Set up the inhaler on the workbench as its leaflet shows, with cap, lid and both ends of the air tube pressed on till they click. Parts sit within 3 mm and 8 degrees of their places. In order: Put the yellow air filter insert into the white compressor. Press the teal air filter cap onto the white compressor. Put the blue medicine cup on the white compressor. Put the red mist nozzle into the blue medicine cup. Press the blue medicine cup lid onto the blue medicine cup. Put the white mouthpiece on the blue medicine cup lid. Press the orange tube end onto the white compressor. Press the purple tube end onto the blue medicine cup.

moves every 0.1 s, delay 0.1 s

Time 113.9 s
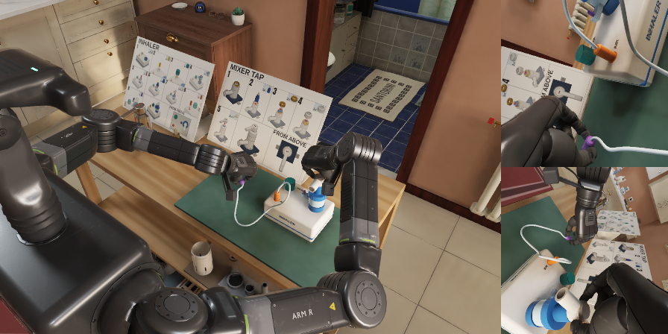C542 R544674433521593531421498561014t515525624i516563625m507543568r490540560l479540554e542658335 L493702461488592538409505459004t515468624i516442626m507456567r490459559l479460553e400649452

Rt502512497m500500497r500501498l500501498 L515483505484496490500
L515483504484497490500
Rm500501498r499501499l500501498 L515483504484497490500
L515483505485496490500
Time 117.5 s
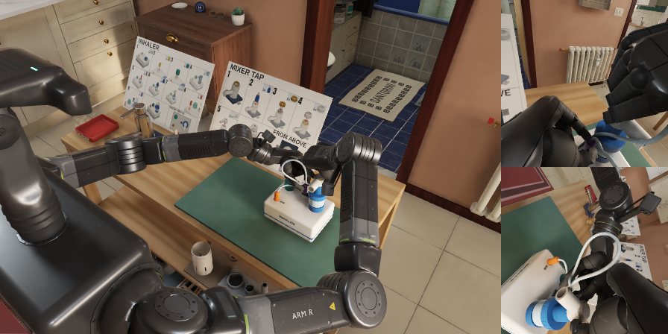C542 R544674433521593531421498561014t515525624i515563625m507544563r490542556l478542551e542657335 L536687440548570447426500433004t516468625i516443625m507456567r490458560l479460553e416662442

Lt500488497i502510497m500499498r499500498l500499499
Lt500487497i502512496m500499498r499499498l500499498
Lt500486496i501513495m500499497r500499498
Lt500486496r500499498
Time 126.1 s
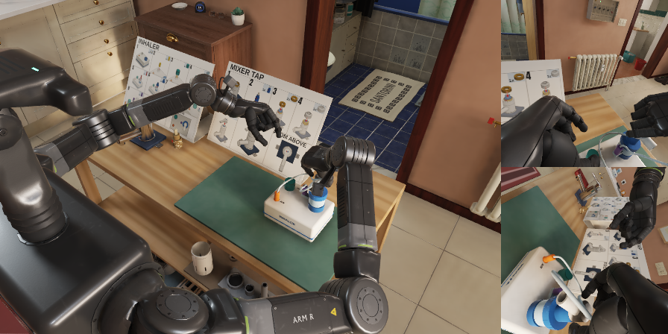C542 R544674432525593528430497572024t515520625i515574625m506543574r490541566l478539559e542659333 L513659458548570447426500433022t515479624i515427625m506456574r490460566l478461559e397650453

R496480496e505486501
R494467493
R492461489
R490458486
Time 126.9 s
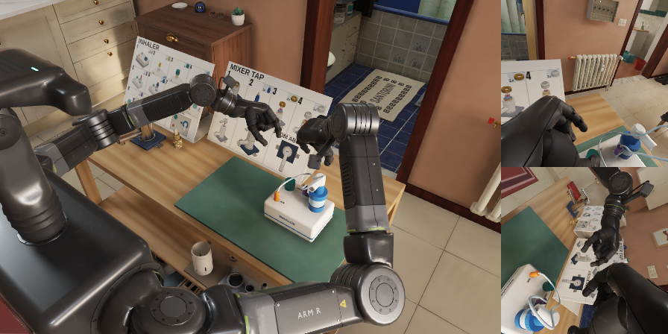C542 R539647425525592529430497572029t515516625i515578625m506543575r490541566l479539559e546647332 L513659458548570447426500433022t515479624i515427625m506456574r490460566l478461559e397650453

R497493497
hold
hold
hold
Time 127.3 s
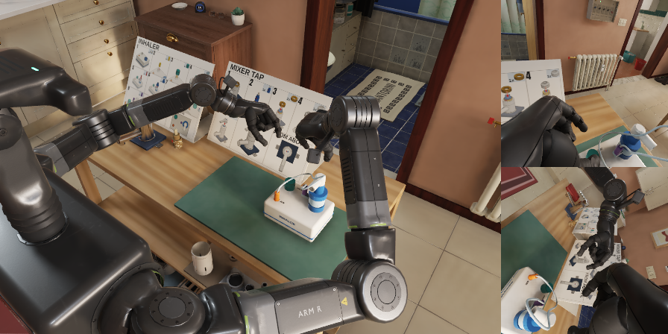C542 R538644424525593528430497572029t515516625i515578625m506543575r490541566l479539559e547645333 L513659458548570447426500433022t515479624i515427625m506456574r490460566l478461559e397650453

hold
hold
hold
hold
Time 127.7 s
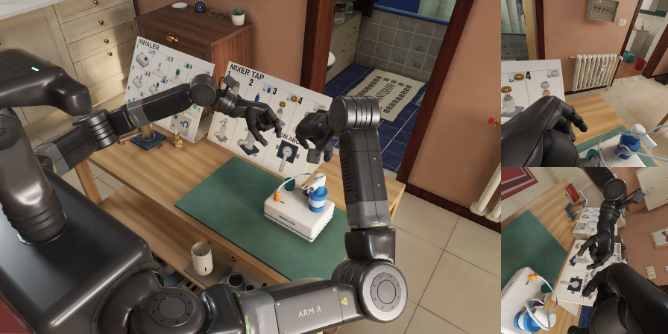C542 R538644424525593528430497572029t515516625i515578625m506543575r490541566l479539559e547645333 L513659458548570447426500433022t515479624i515427625m506456574r490460566l478461559e397650453

hold
hold
hold
hold
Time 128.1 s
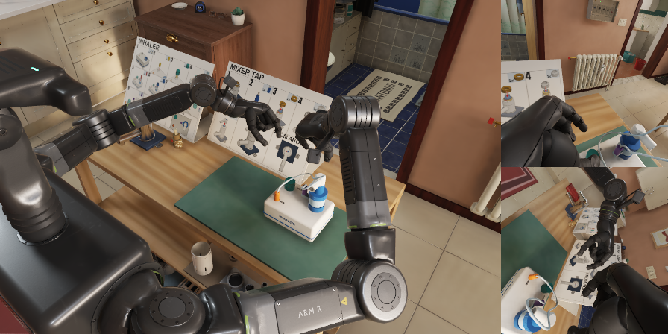C542 R538644424525593528430497572029t515516625i515578625m506543575r490541566l479539559e547645333 L513659458548570447426500433022t515479624i515427625m506456574r490460566l478461559e397650453

done
